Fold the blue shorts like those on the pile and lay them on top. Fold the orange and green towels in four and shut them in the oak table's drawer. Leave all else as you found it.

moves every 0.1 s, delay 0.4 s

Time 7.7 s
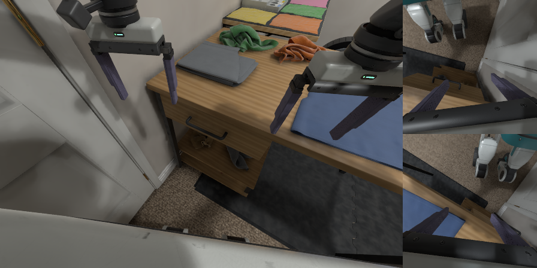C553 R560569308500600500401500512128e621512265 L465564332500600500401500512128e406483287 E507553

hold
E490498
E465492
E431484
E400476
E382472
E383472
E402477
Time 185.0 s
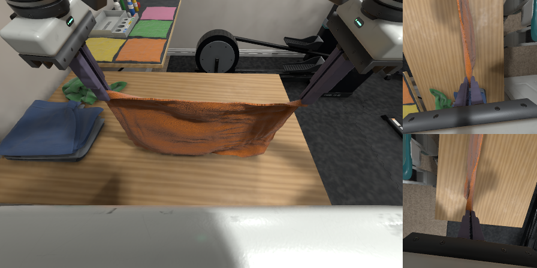C558 R561562319501600508502492600003e623513274 L442562322491599509498509400007e386494272 E500557

R501513524503500500500 L501513523502500500500
R501514523 L501514523503500500500
R501515523502500500500 L500515523503500500500
R500515523503500500500 L500515523
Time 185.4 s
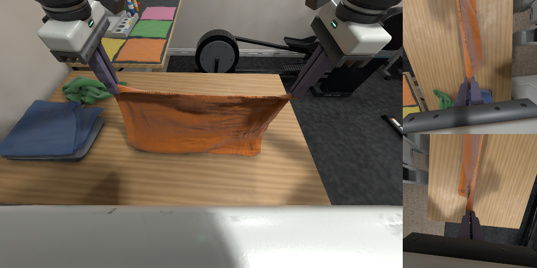C558 R561567330501600508502492600003e619514279 L443567333491599509498509400007e390495278 E500557

R500515523503500500500 L501515523502500500500
R501515522502500500500 L501515523503500500500
R501516522502500500500 L500516522503500500500
R500516522503500500500 L500516522503500500500
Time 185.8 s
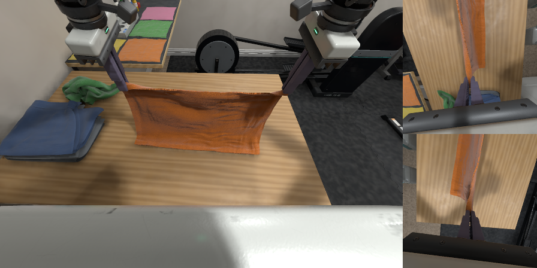C558 R562574341501599512502488599003e616518283 L443574344491599512498511401007e395499285 E500557

R501516522503500500500 L501516522
R501516521503500500500 L501516521502500500500
R501517521503500500500 L501516521503500500500e509507508
R500517522504500500500e493504507 L500517521504500500500e508507507
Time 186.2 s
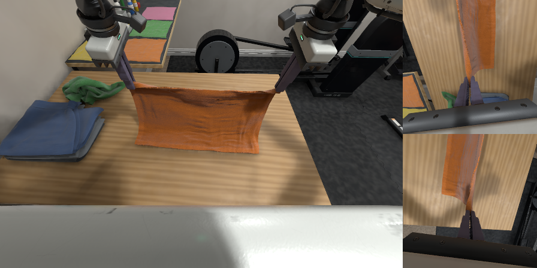C558 R562581351501599515502485599003e613520287 L443581354491598515498515401007e398503290 E500557

R500517522504500500500 L500517522505500500500e507509507
R501517521505500500500 L500518522505500500500e507510507
R501518520505500500500 L501518521505500499500
R501518521505500500500 L501518520505500500500
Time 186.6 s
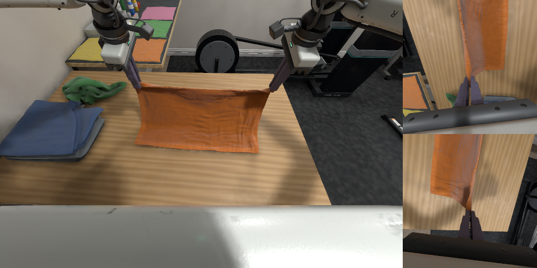C558 R562588360500598519502481598003e610523290 L443588363491598519498518402007e402506294 E500557

R500518521504500500500 L500518520504500500500
R500518520504500500500 L501519520504500500500
R501519520505500500500 L500519521505500500500
R501519520505500500500 L501518520505500500500
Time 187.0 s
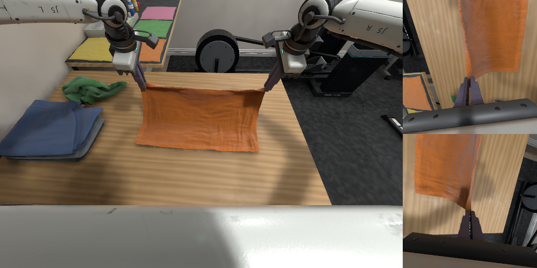C558 R562596370501597525502475597003e607526293 L444596372492596525498525403007e406511297 E500557

R501519520505500500500 L500518520505500500500
R500519520505500500500 L500519520505500500500
R501518520505500499500 L500519520505500500500
R501518520505500499500 L501518520505500499500
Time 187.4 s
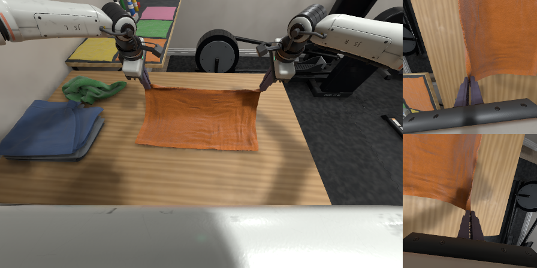C558 R562603377500595530502470595003e604530295 L444603380492595530498530405007e409516300 E500557

R501518519506500500500 L501518520506500499500
R500517517505500500500 L500516517505500500500
R501513514504500500500 L501513513504500500500
R500509510503500500500 L500509511504500500500
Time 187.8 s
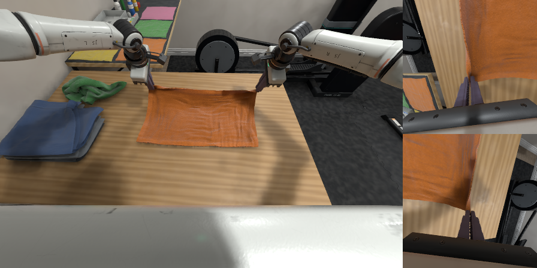C558 R563611386501593536502464593003e600535298 L444611389492593536498536407007e413522303 E500557

R501506507503501500500 L500506507
hold
L500501501501500500495
L500500500
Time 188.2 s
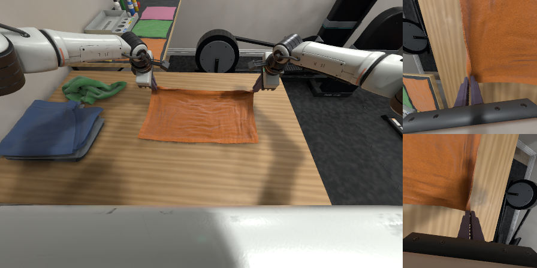C558 R563618393501591542502458591003e596539299 L444618395492590542498542409007e417529305 E500557

hold
hold
hold
hold
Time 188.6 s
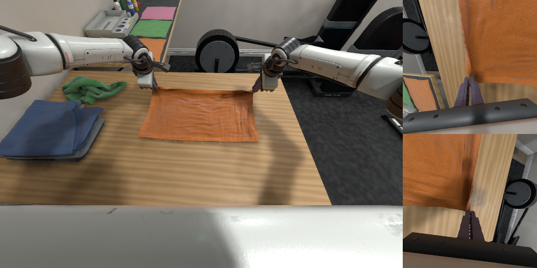C558 R563619394501590544502456590003e595541300 L444619397492589544498544410007e418530305 E500557

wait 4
R499497498 L500497498
R499493494 L500493495
R499489490501500500500 L499489492501500500500
R499486487 L500486489
R497484485501500500500 L500484486501500500500
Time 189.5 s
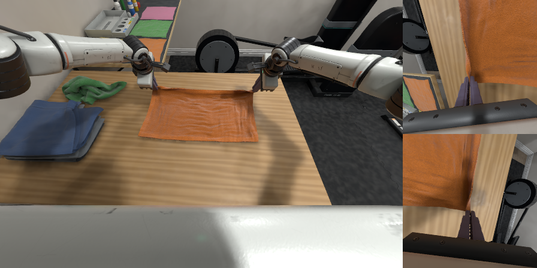C558 R563619394501590544502456590003e595540300 L444619397492589544498544410005e418530305 E500557

R497483483 L499483484502500500500
R498484480501500500500 L499483483
R498484480502500500500 L500484482501500500500
R498486479501500501500 L500486481501501499500e481492490
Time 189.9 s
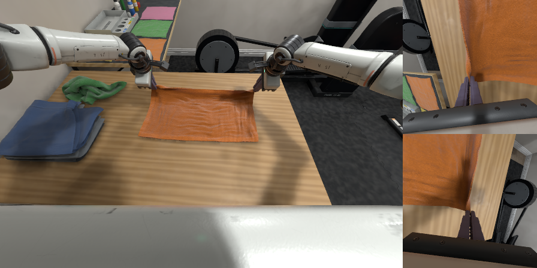C558 R562615390501589545502455589003e600538297 L444615394492589545498545411005e414526303 E500557

R498486480501499501500 L499487481502502499500
R498487479502499501500 L498487481502501498500
R498488478502500502500e515493487 L499487480501501498500
R499489478501500502500e515493487 L499488480501502499500
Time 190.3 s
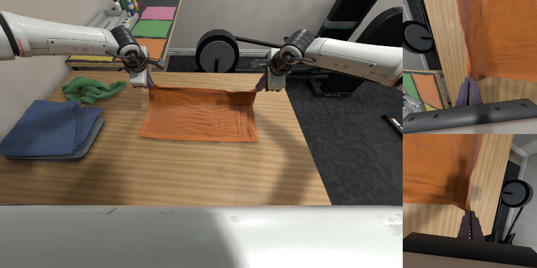C558 R561607382501588547502453588003e607534293 L444607386492588547498547412005e407518300 E500557

R498491477501500501500e513496487 L498490480502502499500
R498494476501500501500e513497486 L498494479502501498500
R498496476502499502500 L498497478502501498500
R498501476 L498501478501502498500
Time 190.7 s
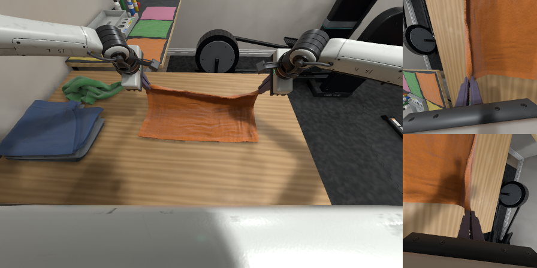C558 R560602373499587550503450587003e614531287 L444602378495587549498549413005e398515294 E500557

R498506476501500501500 L499505479501502498500
R498509477501500501500 L499510480501501498500
R498512478501499502500 L498512480501501498500
R498514479501499502500 L498513480502501498500e486517489
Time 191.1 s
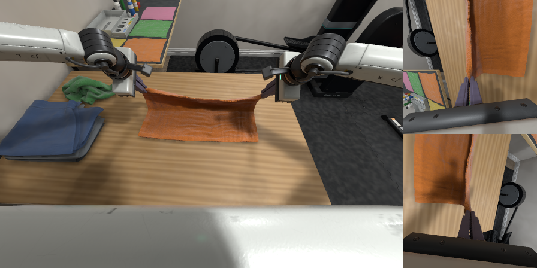C558 R560599363497585552503448585003e620530281 L443599368498585552497552415005e391513288 E500557

R499514480501499501500 L498514481502501499500e487518490
R498515480501499501500 L498515482501502499500
R498515480502500501500 L499514482501502498500
R498515480501500501500 L499515481501501498500
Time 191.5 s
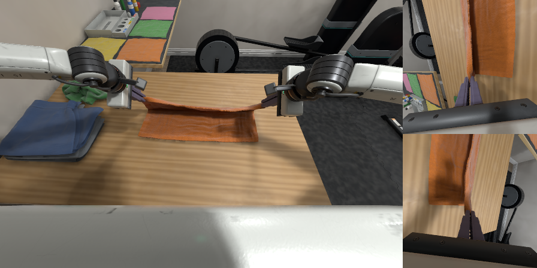C558 R559602352495584554504446584003e624532275 L442602359502584553496553416005e385515283 E500557

R498515480501499501500 L498516482501501498500
R499517481501499502500 L498517482501502498500
R499518482 L498517482501502498500e488519485
R498515485500499501500 L498515485501501498500
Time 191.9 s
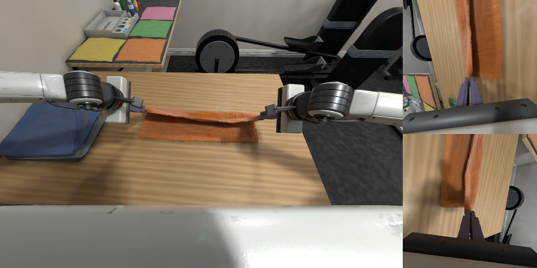C558 R558610342493583556504444583003e628536270 L441609350506583555496556417005e378523277 E500557

R499513488 L498513489501501498500
R500510492501499501500 L500510492
R499507494 L500507494
L499503497
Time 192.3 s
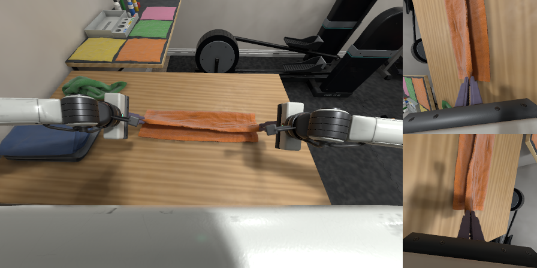C558 R557616335490582557504443582003e629539266 L441615343509582556496557418005e375528273 E500557

R500501499500500500495
hold
hold
hold
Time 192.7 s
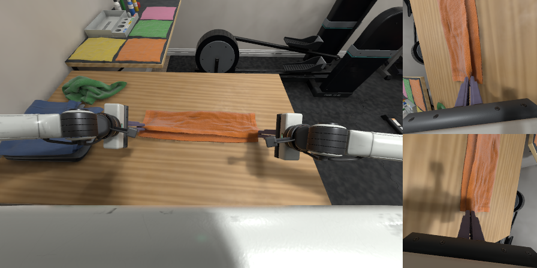C558 R557620331489581557504443582003e630541264 L441620339511582557496557418005e373531270 E500557

hold
hold
L500501499
L500503497
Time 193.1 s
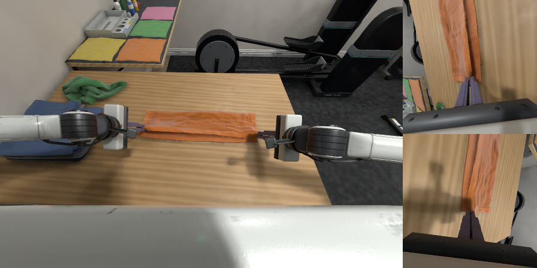C558 R557620331489581557504443582002e630541264 L440620339511582557496557418005e373531270 E500557

L500505495
L499507494
L499507494e497510494
L500506494
R500500500 L500505495
R500500500500500500510 L500504496500500499510
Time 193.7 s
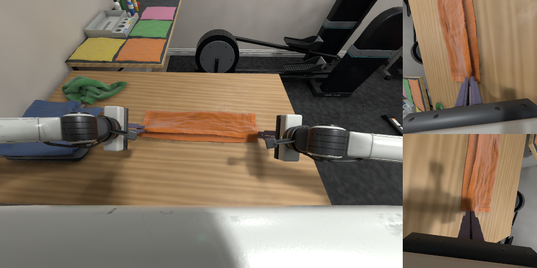C558 R557620331489581557504443582002e630541264 L440621338511582557496557418005e373532270 E500557

R500500500500500500506 L500502498500500499504
hold
hold
hold
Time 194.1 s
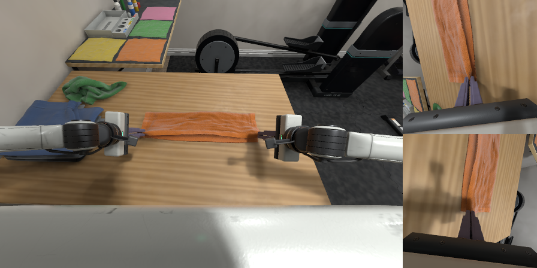C558 R557621331489581557504443582002e630541264 L440625335511582557496557418005e372536268 E500557

hold
L500500500500500500497
hold
R500500500500500500512 L500500500500500501514
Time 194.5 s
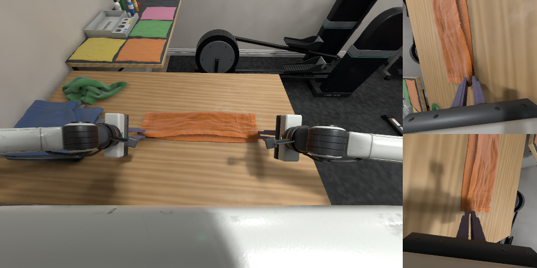C558 R557621331489581558504443582006e630541264 L440625335512582557496557418013e372536267 E500557

hold
L500500500500500500500
hold
hold
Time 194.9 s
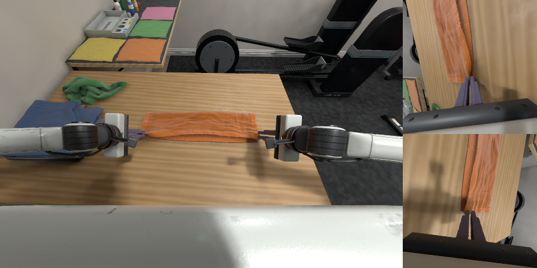C558 R557621331489581558504443582006e630541264 L440625335512582557496557418005e372536267 E500557

hold
hold
hold
hold
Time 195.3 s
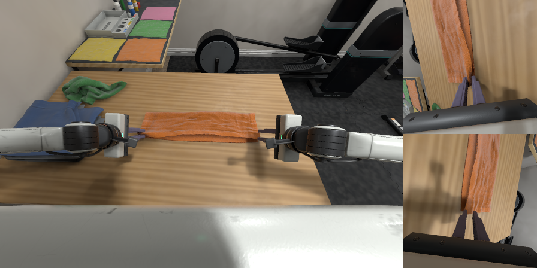C558 R557621331489581558504443582018e630541264 L440625335511582557496557418019e372536268 E500557

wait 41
R500500500500500500506 L500500500500500500506
hold
hold
hold
hold
hold
L500500499
R500498498498500500500 L500499495498500500500
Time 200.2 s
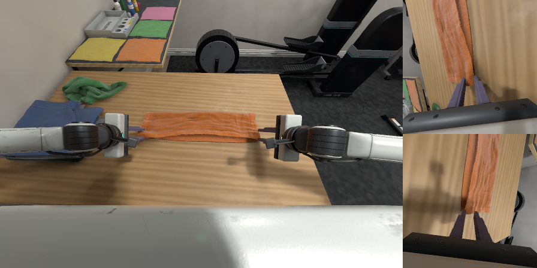C558 R557621331489581558504443582024e630541264 L440625335511582557496557418025e372536268 E500557

R500496496497500500500 L500497490496500500500
R500494494496499500500 L499494484493500500500
R500493492494499500503 L499492481491500501500
R500489491492499500500 L500487483489500501500
R500487491491499500505 L500482488488499502500
R499487491491499499500e499487505 L500477493489499502500
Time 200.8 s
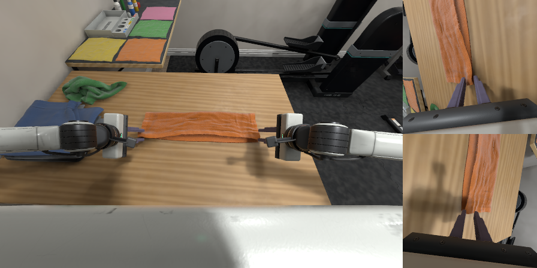C558 R557619330489583555504445583024e630540264 L440624332511584553496554416025e372535267 E500557

R500487492492500499508 L502475497491499503500
R500488494493500499500 L502475499492498503500
R500489495494501499500 L503475500493498503500
R500491496494501499500 L503474501494499502500e509482510
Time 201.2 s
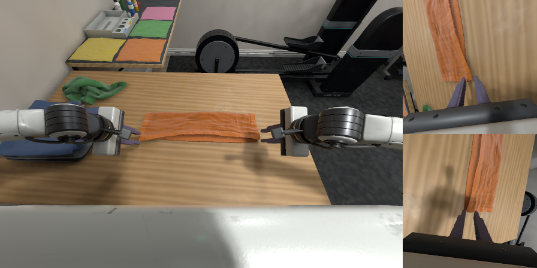C558 R557614325488589543502457590029e630535264 L440616325509592538496538408025e371529267 E500557

R500492497495500499504 L503474501494499502500e508483509
R500492498495500499500 L504474502494499502500e509486510
R499493498495501499500 L504475503495499502500e510486510
R499494498496500499500 L503478504496499502500e508488508
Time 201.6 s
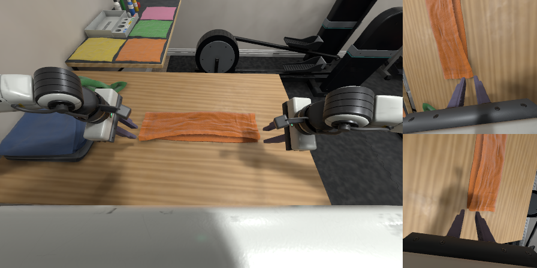C558 R557609323489593536502464593032e630533265 L441606325505596529497529404025e373524270 E500557

R500495499497500499500 L503483503496499501500
R500497499 L502488502
R500499499499500500500 L502491502499500501500
R500499499499500500500 L501495501
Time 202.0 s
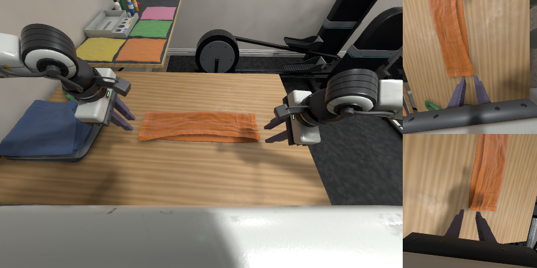C558 R557606322491595529502471596036e629531268 L442595326501598521497521402025e377517274 E500557

hold
hold
hold
hold
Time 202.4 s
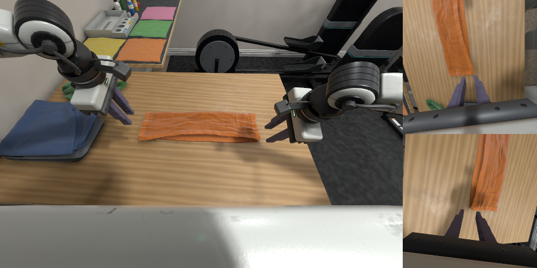C558 R557605322492596526502474597036e628530269 L443590327500598518498518402025e379514276 E500557

R499500501500503500503 L500500500
R498499502499506500505 L500499500
R497498503498510501500 L499498500
R496498504498513501508 L499497501
R494497504498514501500 L500496500
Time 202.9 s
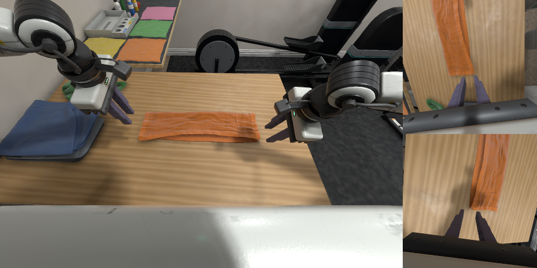C558 R557605322492596526503474597036e628530269 L443590327500598518498518402025e379514276 E500557

R493497505497516502503 L500496500
R492497506497517502500 L499497500
R490498506497516502500 L498497500
R488498506497516501500 L498497500
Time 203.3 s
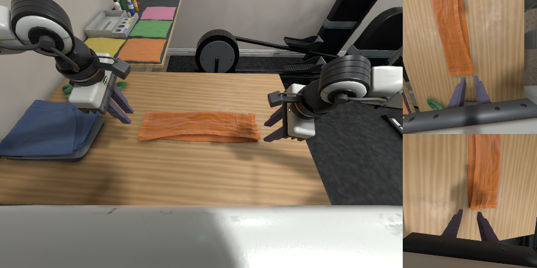C558 R555604323495597524518477596044e626529273 L443589327500598518498518402025e379514276 E500557

R488498506497517501505e486496517 L498497500
R487499506497517501500 L497498500
R486499507498516502503 L497498500
R484499507498516502500 L497498500
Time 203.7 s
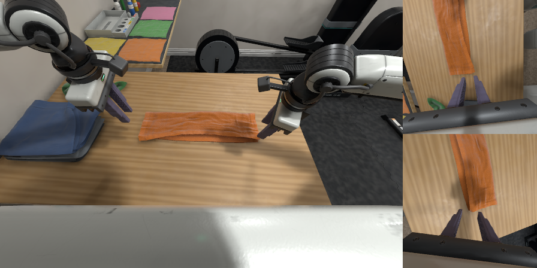C558 R551603326498598521542482589047e621529279 L443587327500598518498518402025e379513275 E500557

R484499507497516502500 L497498499
R483499507497516501500 L497498499
R483499507498517501505 L497499500
R482499507498517502500 L496499500
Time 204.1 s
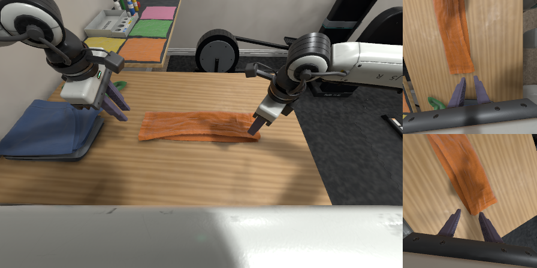C558 R545602328500599517563487576055e615528287 L441586327500598518498518402025e378513275 E500557

R481499508497516502503 L495499500
R480500508497516502500 L495499499
R480500508497516502500 L495499499
R480500508498516501500 L495499499
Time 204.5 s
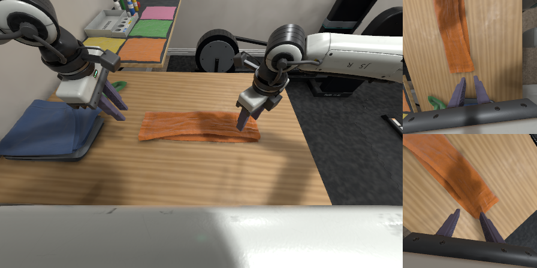C558 R537601332502599512583492556060e605528295 L440585327500598518498518402025e377513273 E500557

R479500508498517501505 L494500500
R478500508497517502500 L493500500
R478500509497516502503 L493500499
R478500509498516502500 L493500499
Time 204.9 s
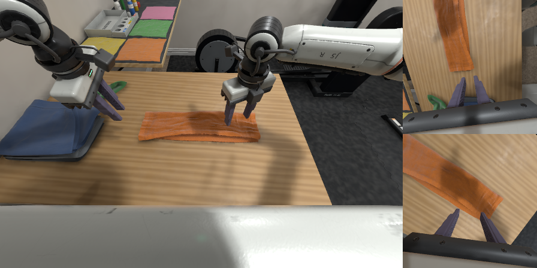C558 R529601335502600507593495537063e598529299 L438584326500598518498518402025e376514272 E500557

R477501509498516501500 L492500499500500500503
R474509511498511501500 L487500497501499501500e494499490
R470518512499506501500 L480500495503499503506
R470529512 L475501493504499504500
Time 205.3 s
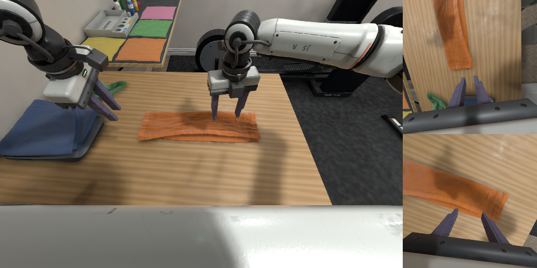C558 R519601339501600502600499509071e585530305 L435584326500598518498518402025e374515269 E500557

R472535511 L473502491504499504500
R477534509 L476501491503499503500
R482528507 L480500493503500503500
R487520506 L485500495502500502500
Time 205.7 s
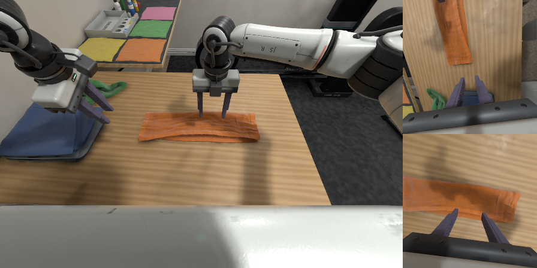C558 R506609344500600499600500498071e571535308 L427585324496598521498521402031e371517263 E500557

R491514504 L490501496501500501503
R496511502
R499510501 L499500500
R500509500
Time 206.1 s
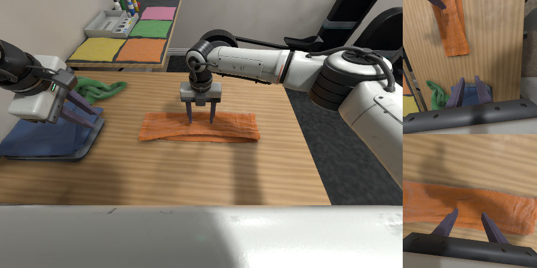C558 R498621347500600499600500498071e560542308 L418585321493596526498526403031e366521254 E500557

R500509500 L500500500
R500509500
R500508500
R500505500
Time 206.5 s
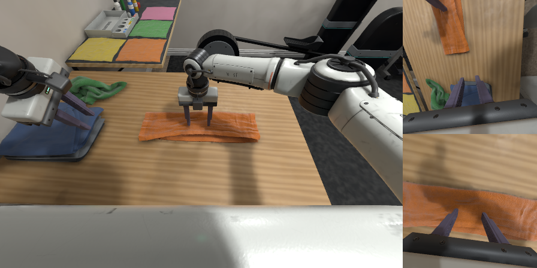C558 R497626347500600500600500498071e559543308 L417586320492596526498526403034e366521252 E500557

hold
hold
R500504500500500500490
R500504500500500500490
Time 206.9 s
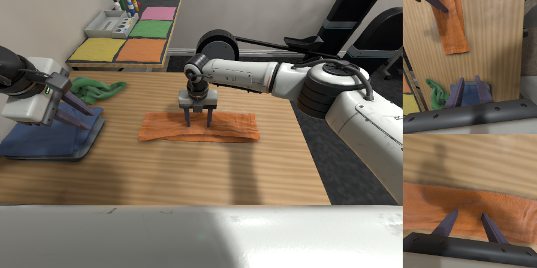C558 R497628348500600500600500498071e558545307 L417586320492596526498526403034e366521253 E500557

R500504500500500500490
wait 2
R501504499500500500503
R501503499500500500494
hold
R501504500499500500490
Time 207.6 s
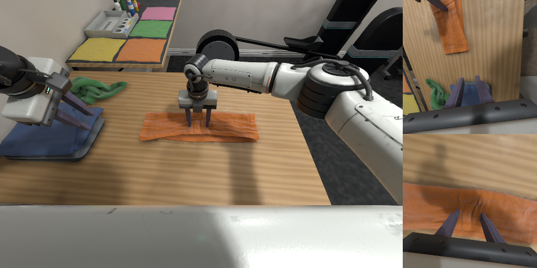C558 R497628348500600500600500498061e558545307 L417586320492596526498526403034e366521253 E500557

R501504500499500500495
R500503499500500500503
hold
R500504500500500500494
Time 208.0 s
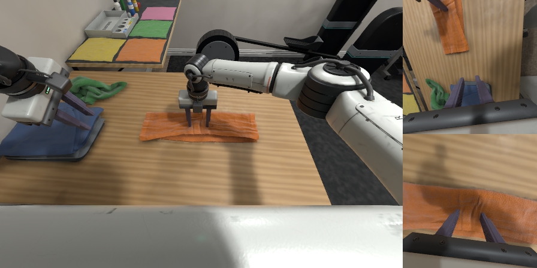C558 R497628348500600500600500498054e558545307 L417586320492596526498526403034e366521253 E500557

R501504500500500500490
R501503499500500500490
R501503499499500500490
R500504500499500500503
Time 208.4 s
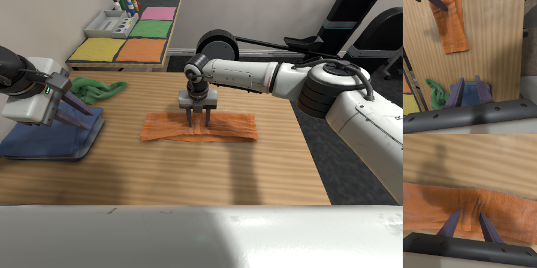C558 R497628348500600500600500498057e558545307 L417586320492596526498526403034e366521253 E500557

hold
hold
R500503500500500500494
R501503499500500500490
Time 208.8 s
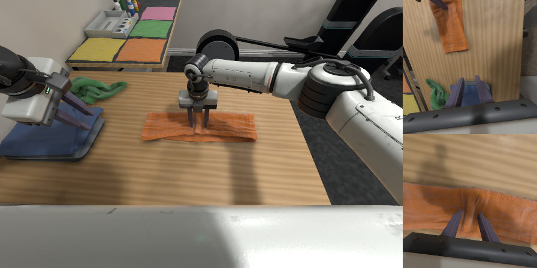C558 R497628348500600500600500498047e558545307 L417586320492596526498526403034e366521253 E500557

R501504499500500500490
R501504499500500500490
hold
R501503500499500500503
